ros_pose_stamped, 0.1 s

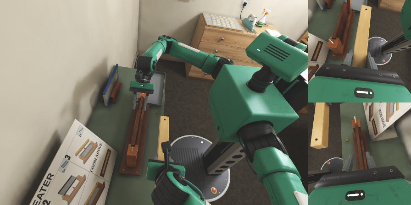R 551 17 211, 7 67 -74, 99 -10 0, 39. L 456 272 228, -7 -68 -73, -99 10 0, 40. Base. Camera 562 495 786, -11 -66 -74, -99 2 12
right_pose: {position: {x: 0.5511, y: 0.0167, z: 0.2113}, orientation: {x: -0.693, y: -0.626, z: -0.266, w: 0.240}}
right_gripper: {position: 0.0390}
left_pose: {position: {x: 0.4564, y: 0.2718, z: 0.2275}, orientation: {x: 0.623, y: -0.692, z: 0.245, w: 0.271}}
left_gripper: {position: 0.0398}
base: {forward: 0.0000, left: 0.0000, turn_left: 0.000}

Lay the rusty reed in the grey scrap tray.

right_pose: {position: {x: 0.5524, y: 0.0248, z: 0.1921}, orientation: {x: -0.692, y: -0.626, z: -0.266, w: 0.241}}
left_pose: {position: {x: 0.4565, y: 0.2720, z: 0.2280}, orientation: {x: 0.623, y: -0.691, z: 0.245, w: 0.272}}
left_gripper: {position: 0.0298}
base: {forward: 0.0001, left: -0.0001, turn_left: 0.000}
